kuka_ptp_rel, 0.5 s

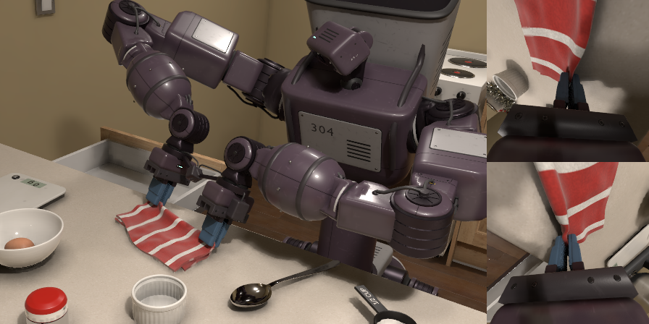R joints -44 127 56 140 -120 67 16, 525 -291 943, 44 -17 -88, 83 -30 47, 8. L joints 103 31 -73 111 -125 88 169, 593 -106 942, 44 -15 -88, -81 35 -47, 5. Torso joints 141. Camera 1415 405 1525, -81 -44 -40, -50 86 6

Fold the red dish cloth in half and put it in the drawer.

R: PTP_REL {A1 -0.07, A2 -0.03, A3 -0.06, A4 0.27, A5 -0.20, A6 0.08, A7 0.27}
R: GRIP(6.0)
L: PTP_REL {A1 -0.44, A2 -0.08, A3 0.27, A4 0.32, A5 -0.49, A6 0.36, A7 -0.16}
L: GRIP(0.0)
